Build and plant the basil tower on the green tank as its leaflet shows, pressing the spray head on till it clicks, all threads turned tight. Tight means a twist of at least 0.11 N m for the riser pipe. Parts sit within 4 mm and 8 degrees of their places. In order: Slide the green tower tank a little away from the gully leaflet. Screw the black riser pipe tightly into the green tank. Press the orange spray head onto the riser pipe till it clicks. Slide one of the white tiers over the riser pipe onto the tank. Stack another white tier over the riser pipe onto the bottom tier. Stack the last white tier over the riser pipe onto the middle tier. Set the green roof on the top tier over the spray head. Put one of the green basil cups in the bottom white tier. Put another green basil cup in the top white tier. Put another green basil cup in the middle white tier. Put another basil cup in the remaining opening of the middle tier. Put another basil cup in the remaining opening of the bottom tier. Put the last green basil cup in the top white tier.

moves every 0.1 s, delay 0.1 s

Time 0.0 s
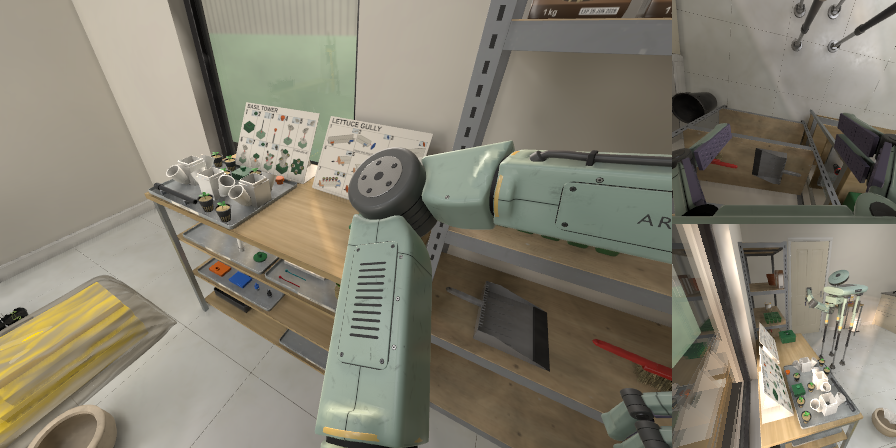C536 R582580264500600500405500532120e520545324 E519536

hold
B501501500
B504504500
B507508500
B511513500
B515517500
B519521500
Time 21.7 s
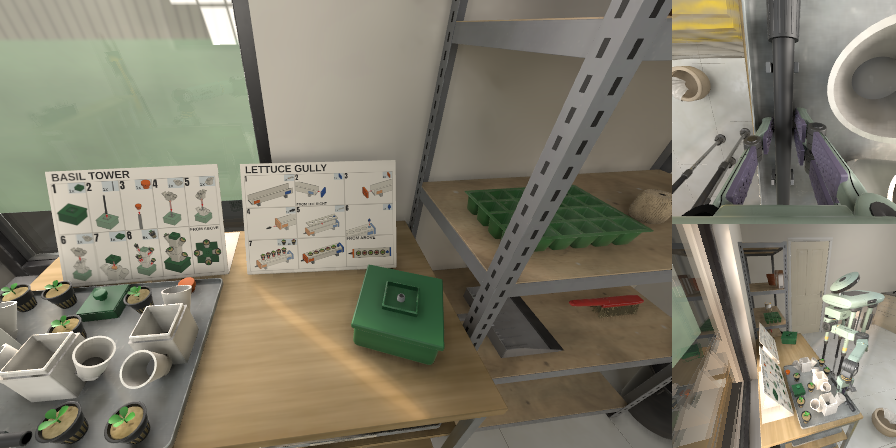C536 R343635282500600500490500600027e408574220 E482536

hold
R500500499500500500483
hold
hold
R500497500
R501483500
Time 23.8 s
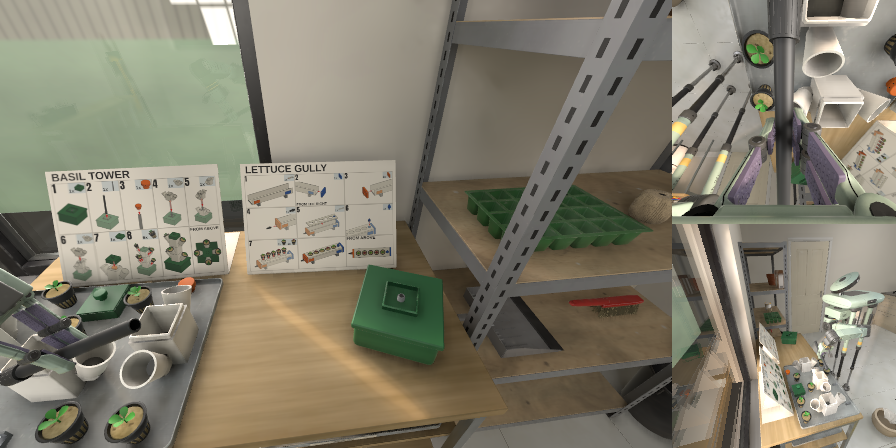C536 R405597301544590502492501600018e412557217 E482536

R555483518502500484500
R557484518502500483500
R556486517501500483500
R557487518501500483500
R557488518501500483500
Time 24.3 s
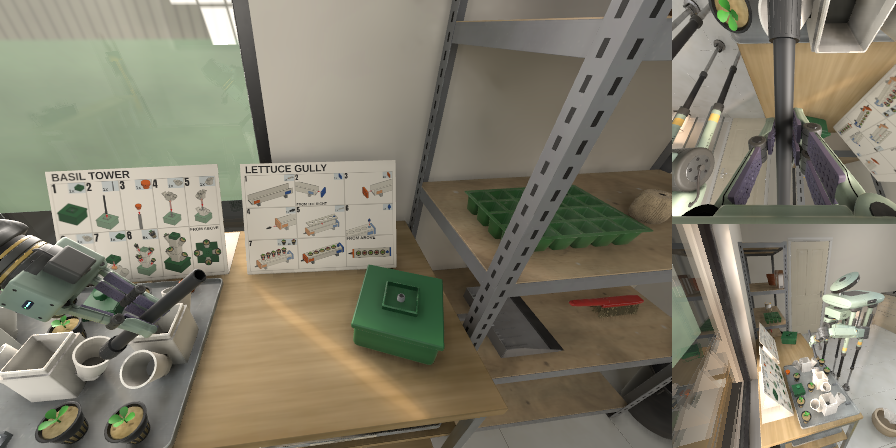C536 R433589310567574504493502600018e411559221 E482536

R556489518502500483500
R558490519502500483500
R557491519502500483500
R558493519501500484500
R557494518501500484500
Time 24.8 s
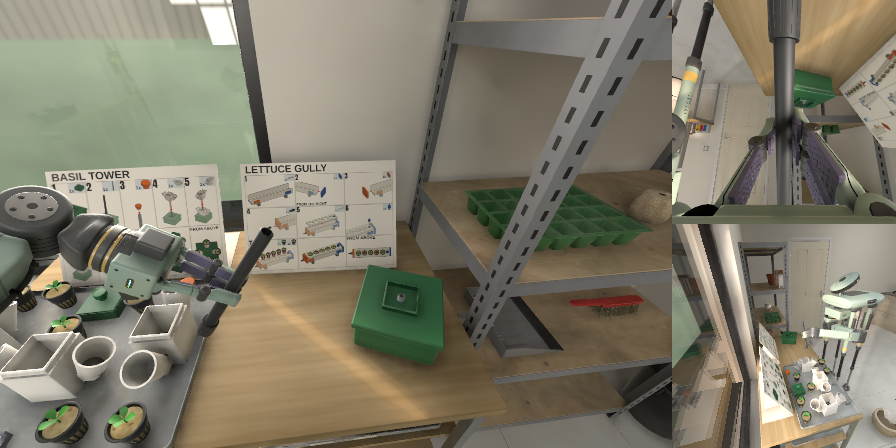C536 R462583319585553505494501600018e408566227 E482536

R558495519501500484500
R557495519502499484500
R558495519501499485500
R557496518501499486500
R556496518501500486500
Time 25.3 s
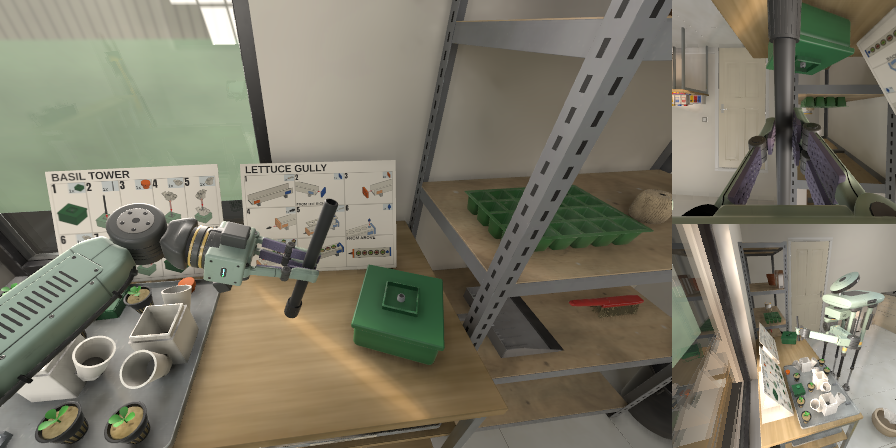C536 R491581329595530505495501600018e405576239 E482536

R557496519502500487500
R556495519501499488500
R556495519501499488500
R556497518501499489500
R554501518501499490500
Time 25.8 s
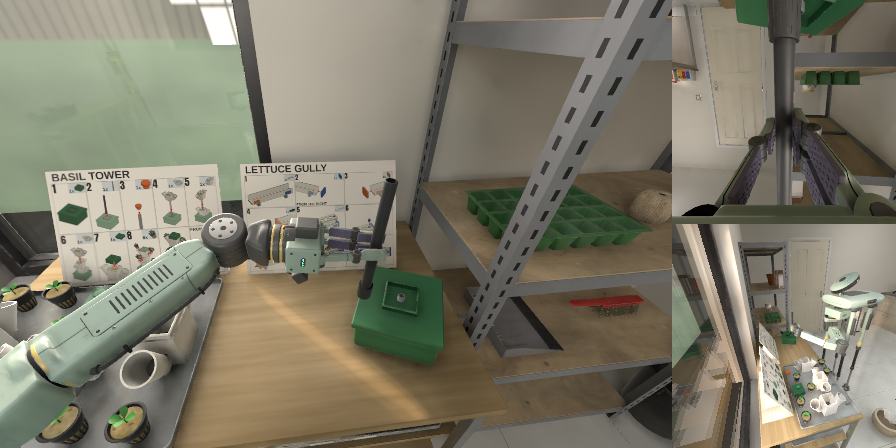C536 R520579338600508504496500600018e407586260 E482536

R540510513500499493500
R526518509
R512515505500499498500
R504507502
hold
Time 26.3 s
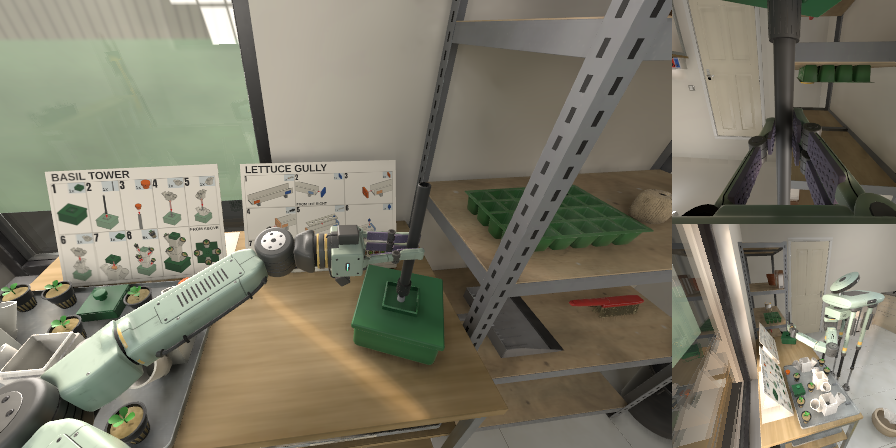C536 R535584343600500505495500600018e412595275 E482536

hold
R500504501
R501507502499500501500
R501508501
R500507500
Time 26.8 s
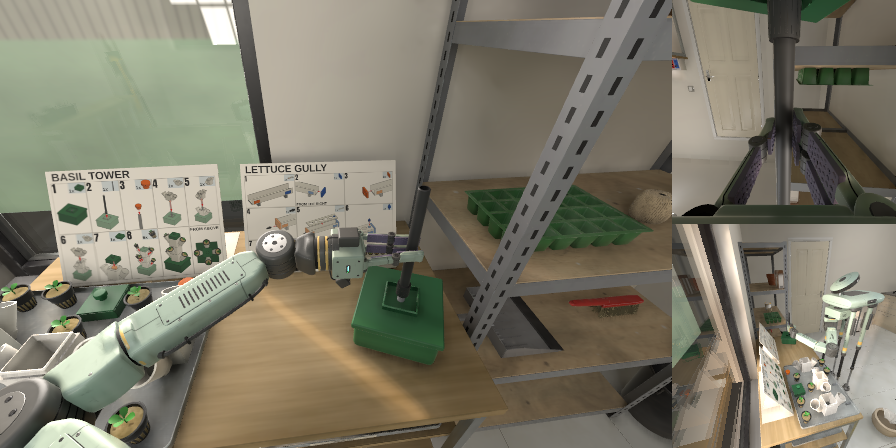C536 R535586343600501505495501600018e412596275 E482536

R499505500
R500504500
R500504500
R500504500500502500500
R500502500500508500500e507506513
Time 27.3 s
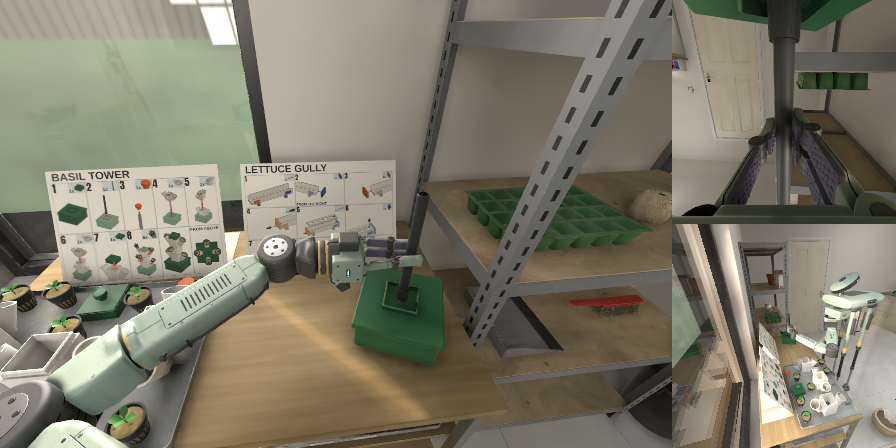C536 R535588343600501505495501600018e412597275 E482536

R500501500500515500500
R500500500500520500500
R500500500500521500500
R501500500500520500500
R501500500500518500500
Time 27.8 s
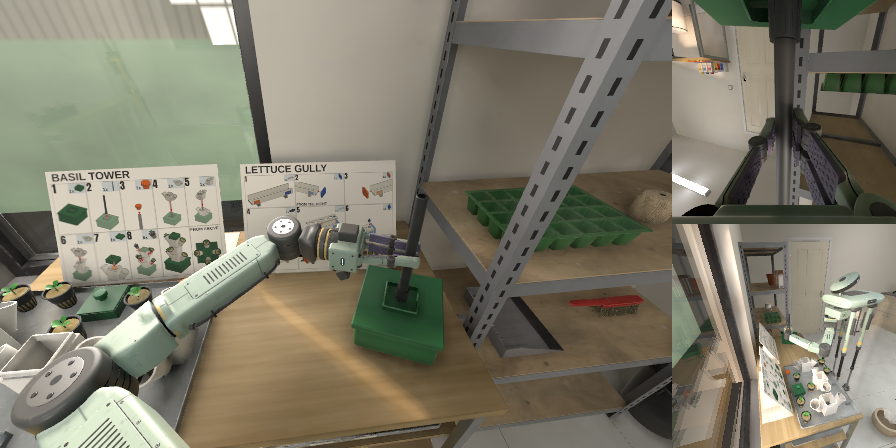C536 R535589343597501476524501597018e418599287 E482536

R501499500500512500500
R500500500500505500500
hold
R500500500
R501500500500500500515
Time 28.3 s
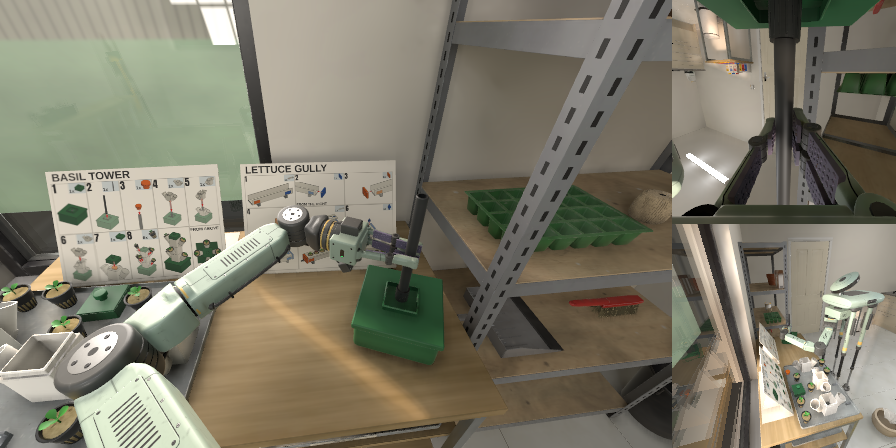C536 R535589343593501463537500593018e423598295 E482536

hold
hold
hold
R500498500501500501500
R501488500503500507500
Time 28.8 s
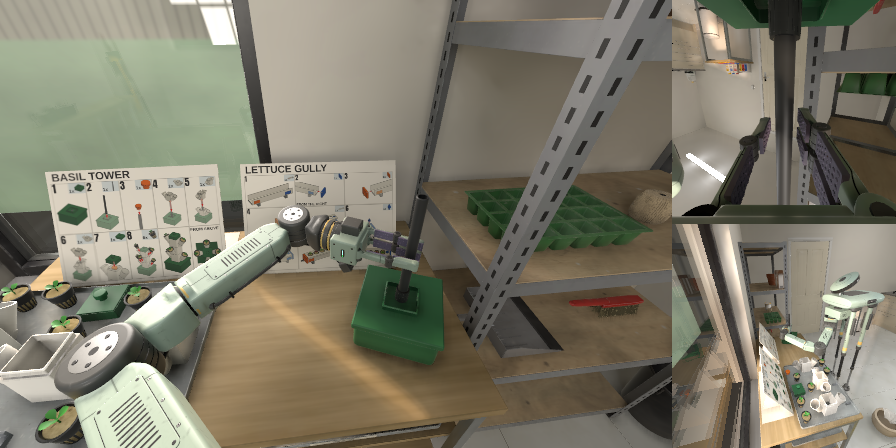C536 R535589343593501462538500593033e423598295 E482536

R503478499506500514500
R504473498507500518500
R503476498507500519500
R502480499507500519500
R502483499508500519500
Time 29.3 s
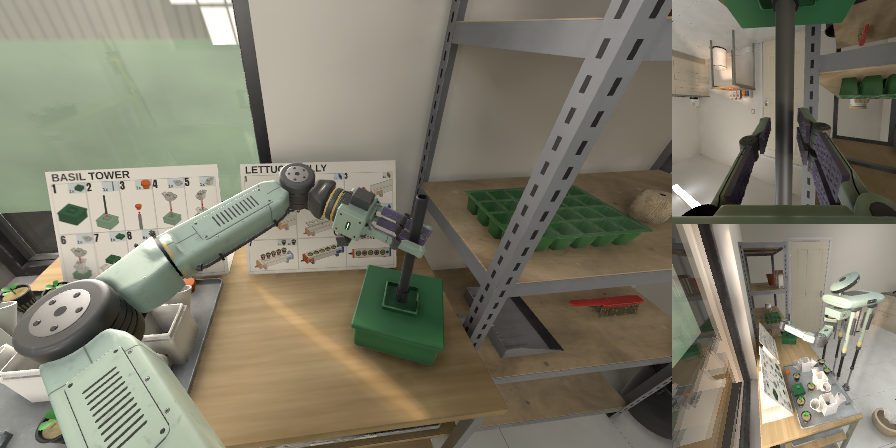C536 R537578343589529464538501593033e423577297 E482536

R502487499508500518500
R501490499508500518500
R500494500507500518500e514463499
R500496500507500518500e514475503
R499499500507500518500e513486507
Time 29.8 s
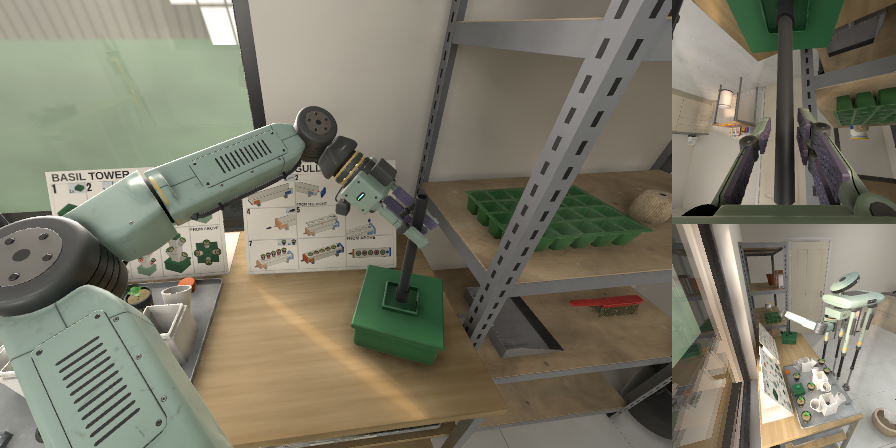C536 R537573342574560470537501593033e429552297 E482536

R499501500508500518500e513491509
R499501501508500519500e515492511
R499501501508500519500e516494513
R499501501507500518500e517494513
R499501500507500518500e518495514
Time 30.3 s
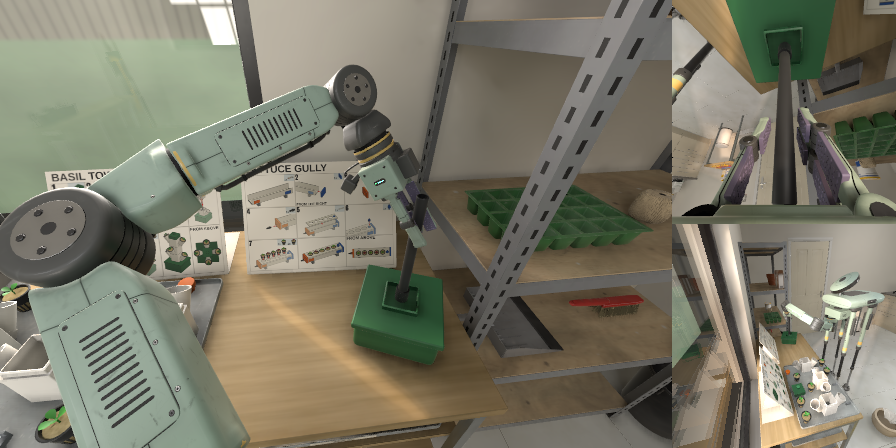C536 R536573343550584480537500593033e436547301 E482536

R499501500508500519500e520496515
R499501501508500519500e521495515
R499501501508500518500
R498500501507500518500e523479504
R498500500507500519500e524485507
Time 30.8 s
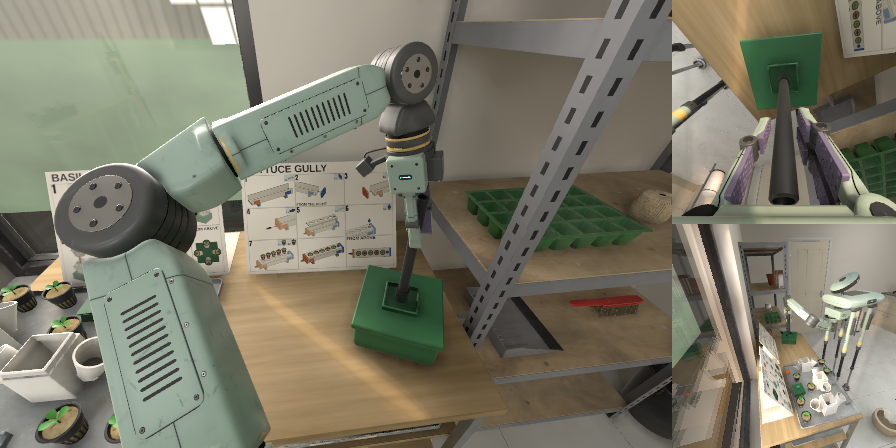C536 R536573343520598492537500593033e447543308 E482536

R499500501507500518500e524490509
R500500501505500511500
hold
hold
hold
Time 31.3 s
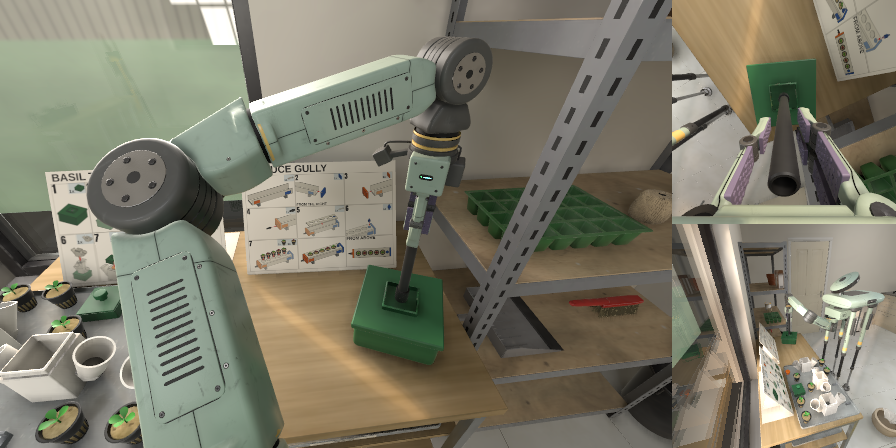C536 R535573343500600500537500593033e455538310 E482536

hold
hold
R499501499500500500476
R499502499
hold
R500500500500504500500
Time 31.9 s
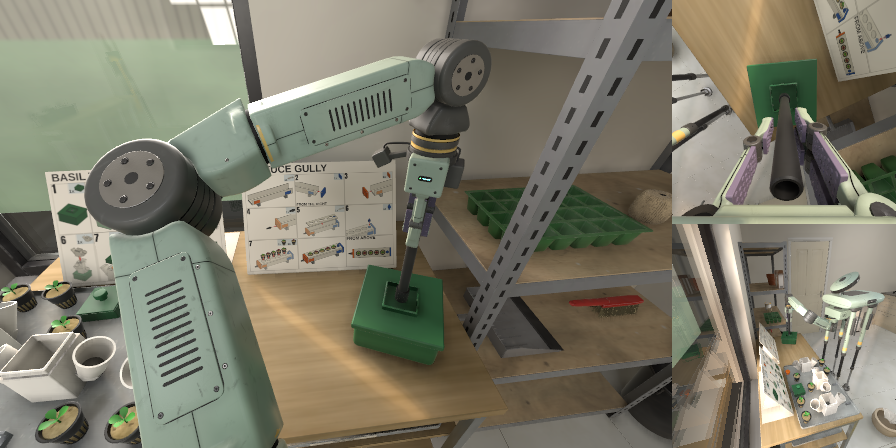C536 R535574343500600500537500593023e455538310 E482536

R500500500500522500500
R500500500500543500500
R500500500500554501500e504524516
R500500499500556501500
R500500499500556500500e502510506
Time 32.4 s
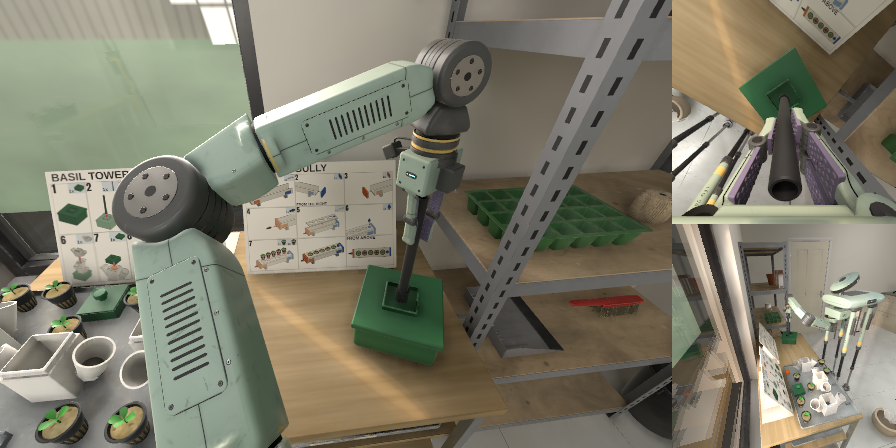C536 R535574343499600500583500556018e456544314 E482536

R500500499499556500500e501503502
R500500499499557500500e500499500
R500500499499557501500e500498499
R500500499500557500500e500500500
R499500499500557500500e499498498
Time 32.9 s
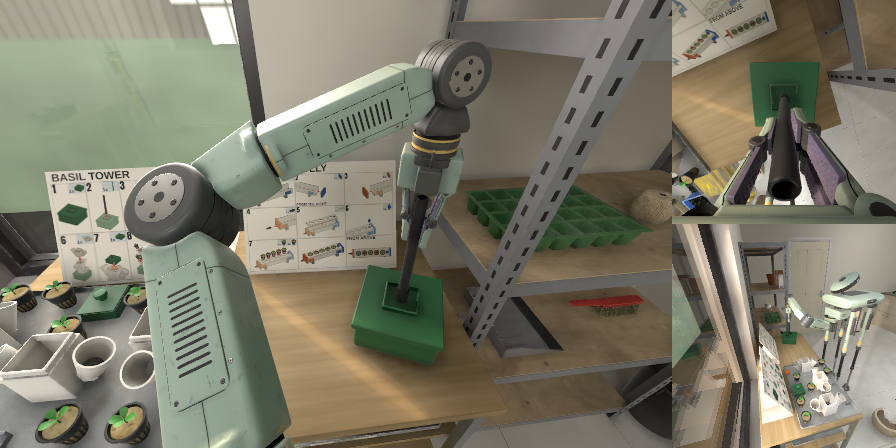C536 R535574343500600500592500461018e456546316 E482536

R499500499500557501500
R499500499500557501500e501499500
R500500499500557501500e499499499
R500500499500556500500e499496498
R499500499500556500500e499497498
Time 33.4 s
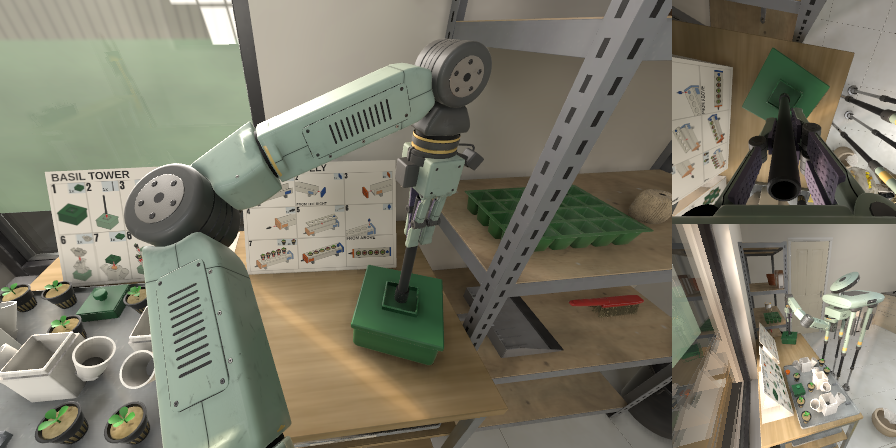C536 R535574343500600501517501401018e456547316 E482536

R499500499500556500500e500500500
R499500500500556501500e501501501
R499500500500556501500e501502502
R499500500500557500500e500498499
R499500500500556500500e500499499
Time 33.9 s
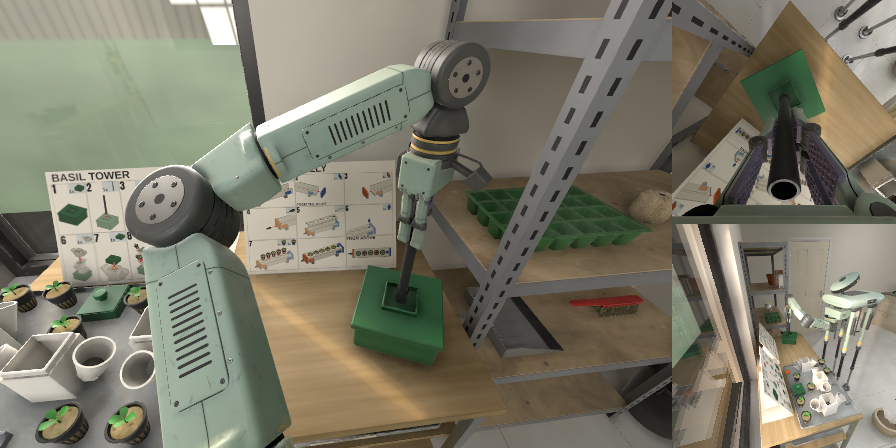C536 R535574343500600500426500433018e456547316 E482536

R499500500500556500500e500498499
R499500500500552500500e500499500
R499500500500533500500
R500500500500513500500
hold
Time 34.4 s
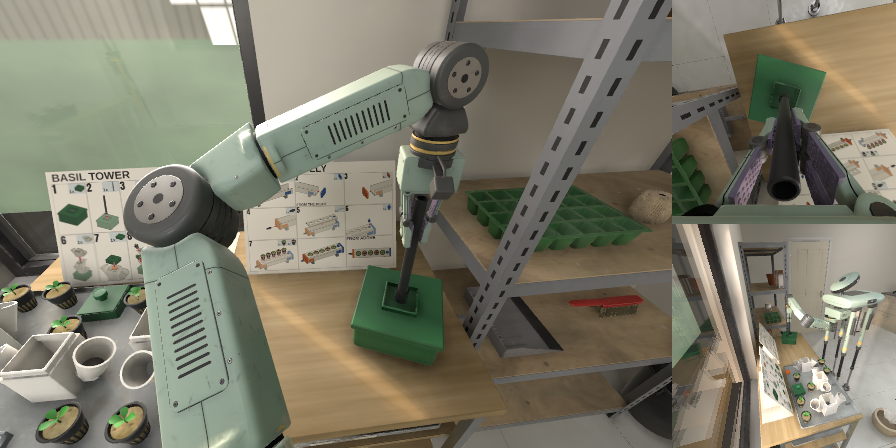C536 R535574343501600500400501506018e456547316 E482536

hold
R499500500500500500512
hold
hold
hold
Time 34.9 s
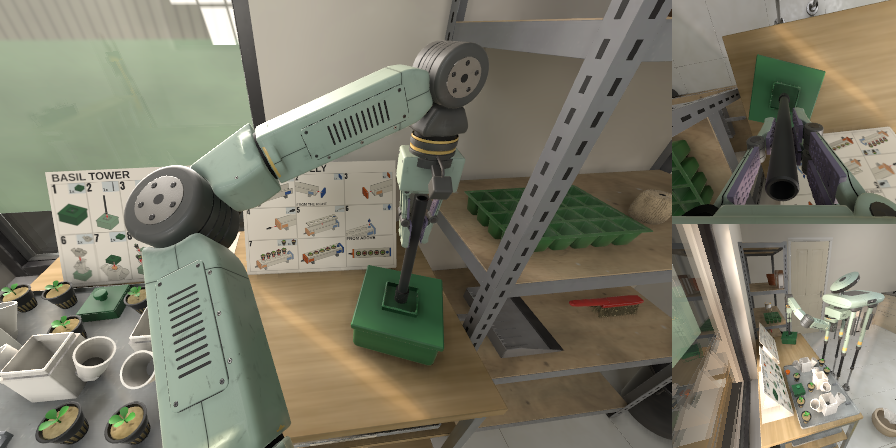C536 R535574343501600500400501506025e456547316 E482536

hold
hold
R501500500500496500500
R501500500500479500500
R500499500500459500500
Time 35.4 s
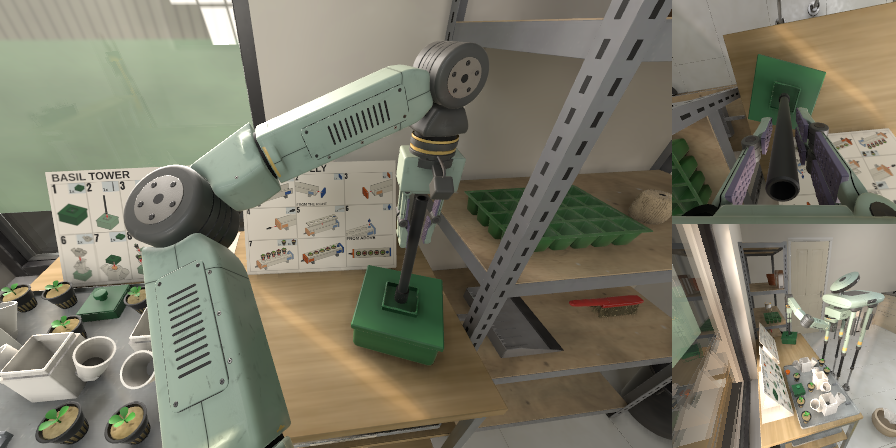C536 R535574343501600500400501501030e456547316 E482536

R500499500500449500500e496476484
R500500500500446500500
R500500500500445500500e499488492
R499500500500445500500e500500500
R500500501500446500500e500501500
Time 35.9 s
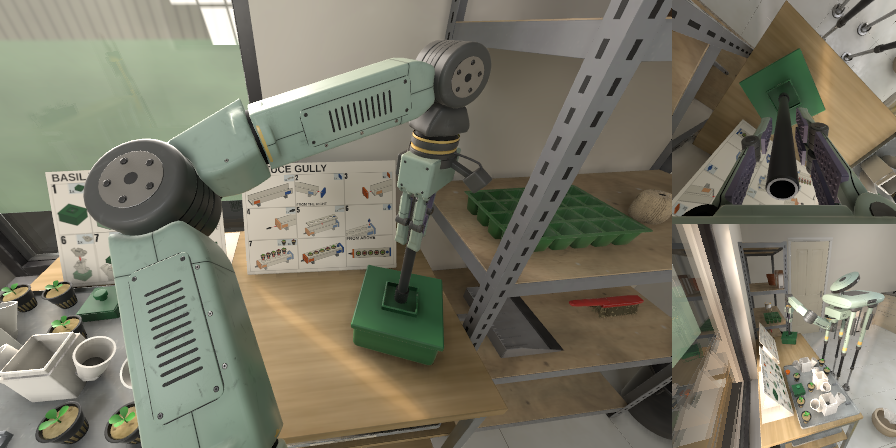C536 R535574343500600500438500422030e455538310 E482536

R500500500500446500500e500501501
R500499500500446500500e500499500
R500500500500445500500e500500500
R500500500500445500500e500502501
R500500500500445500500e500500500
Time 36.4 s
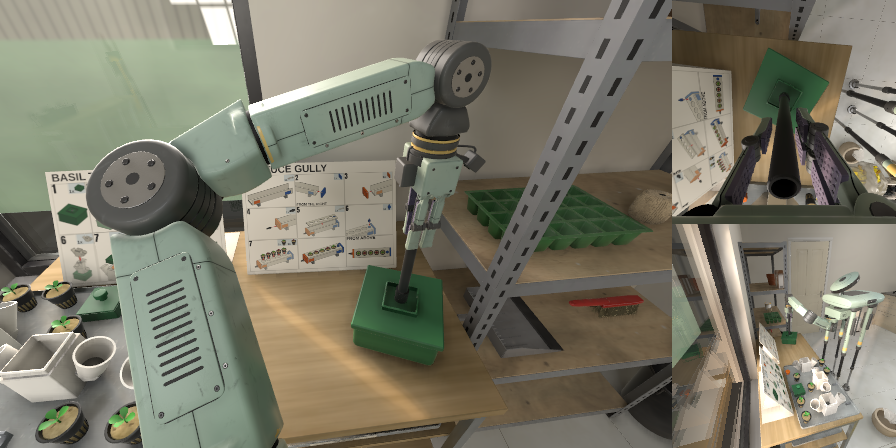C536 R535574343500600500529500404030e455538310 E482536

R500500500500446500500e500501501
R500500500500445500500e500499499
R500500500500445500500e500500500
R500500500500445500500e500501501
R500500500500446500500e500500500
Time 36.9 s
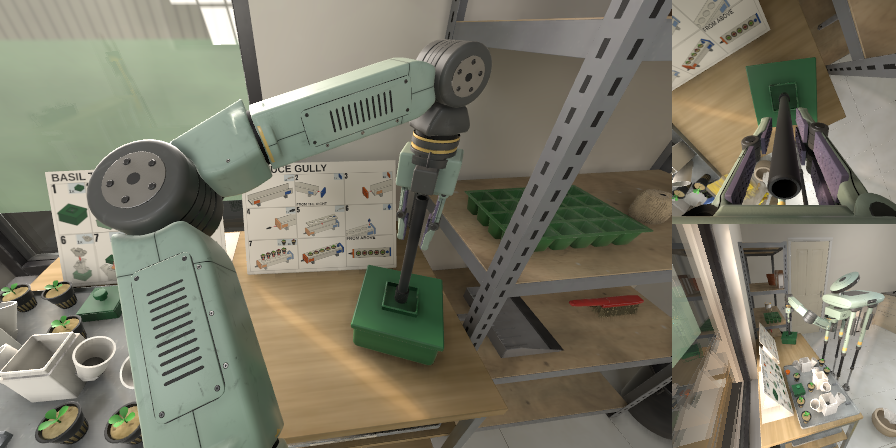C536 R535574343500600500595500470030e455538310 E482536

R500500500500450500500e500503502
R500500500500468500500e500505503
R500500500500487500500
hold
hold
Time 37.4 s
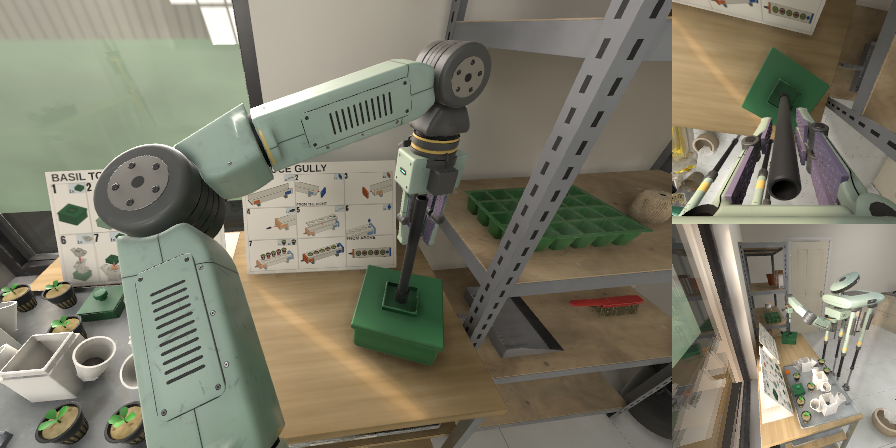C536 R535574343500600500596500527030e455540311 E482536

R500500500500500500480
hold
hold
hold
hold
hold
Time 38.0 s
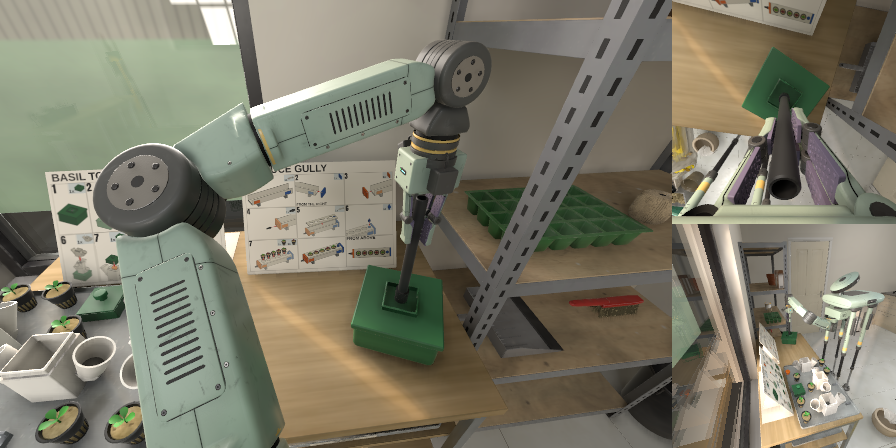C536 R535574343500600500596500527019e455539311 E482536

R500500500500504500500
R500500500500522500500
R500500500500543500500
R500500500500554500500
R500500500500556500500e503516510
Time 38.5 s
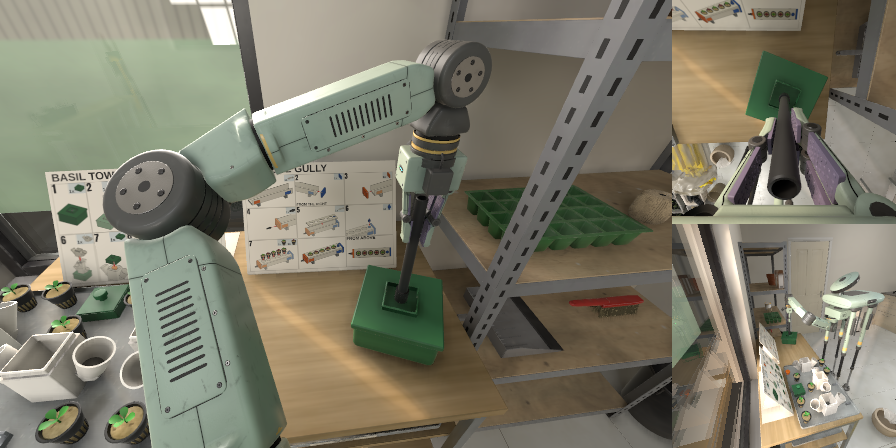C536 R535574343500600500600500497018e455543313 E482536

R500500500500556500500e501510505
R500500500500556500500e500500500
R500500500500556500500e499499499
R500500500500556500500e499498499
R500500500500557500500e501503502
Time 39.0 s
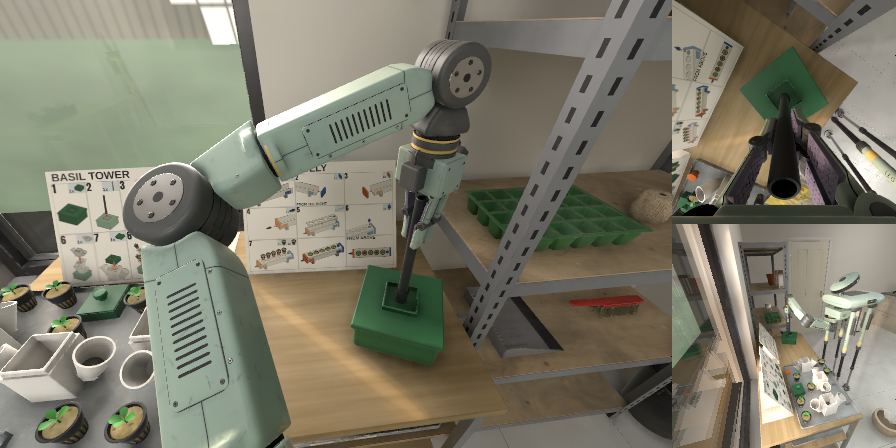C536 R535574343500600500553500415018e456547316 E482536

R500500499500557500500e501501501
R500500499500556500500e500499499
R500500500500556500500e500500500
R500500500500557500500e499498499
R500500500500557500500e500502501
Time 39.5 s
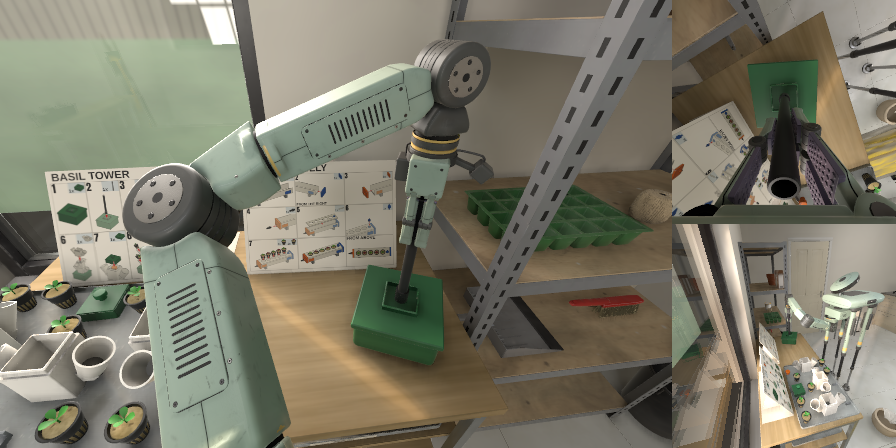C536 R535574343500600500456500410018e456547316 E482536

R500500499500556500500e500500500
R500500500500557500500e500501500
R500500500500557500500e499499499
R500500500501556500500e500498499
R500500500501556500500e499501500
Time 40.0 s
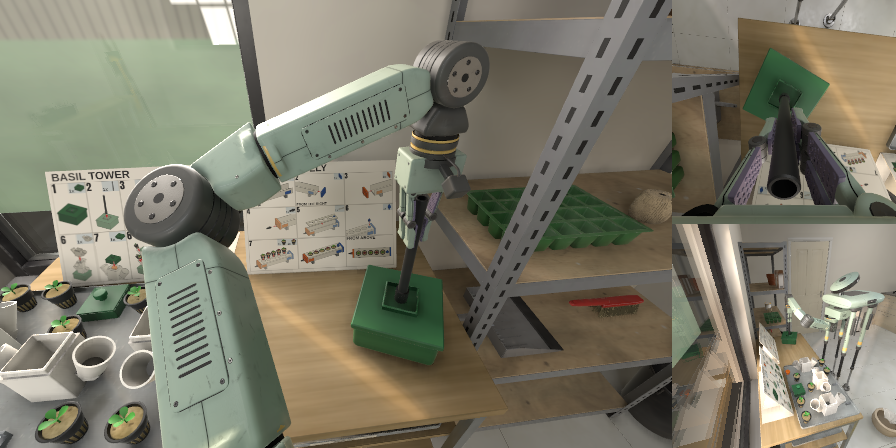C536 R535574343501600500401500488018e456547316 E482536

R499500500500557500500e501501501
R500500500500556500500e501503502
R500500500500553500500
R500500500500535500500
hold
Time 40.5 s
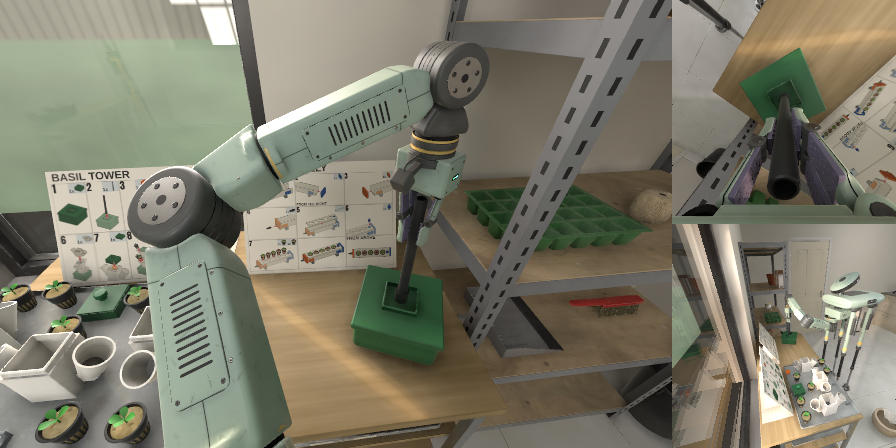C536 R535574343500600499435501576018e456549317 E482536

R500500500500502500500
hold
R500500500500500500512
hold
hold
